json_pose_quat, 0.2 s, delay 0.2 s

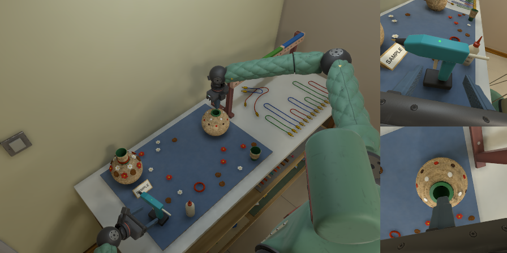R 811 -392 980, 0 0 -100, -6 -100 0, 0. L 605 227 905, 13 -86 -50, -99 -15 0, 78. Base. Camera 53 427 2083, 51 -42 -75, -67 -74 -4
{"right": {"position": [0.811, -0.392, 0.980], "rotation": [0.001, 0.999, -0.032, 0.001], "gripper": 0.000}, "left": {"position": [0.605, 0.227, 0.905], "rotation": [0.326, 0.655, -0.567, 0.379], "gripper": 0.078}, "base": [0.000, 0.000, 0.000]}

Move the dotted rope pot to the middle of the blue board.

{"right": {"position": [0.812, -0.388, 0.963]}, "left": {"position": [0.606, 0.227, 0.905]}}
